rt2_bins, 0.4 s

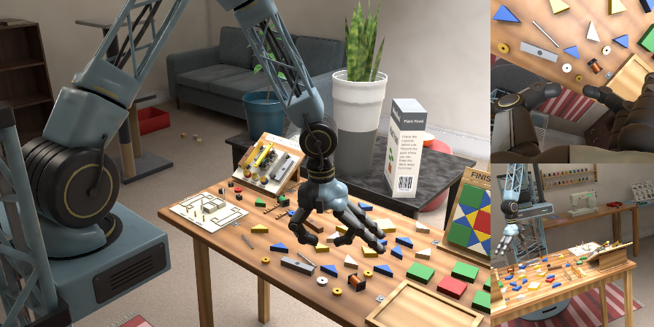R 569 -186 119, 6 -9 -99, 49 -86 11, 35, tips 0 -30 158, 30 125 157, 0 28 160, -30 125 157. Base. Camera -212 -713 754, 64 65 -41, 71 -71 -2

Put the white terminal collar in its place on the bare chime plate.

0 128 128 100 128 128 128 196 128 128 128 128 128 128 128 128 128 128 128 128 128 128 128
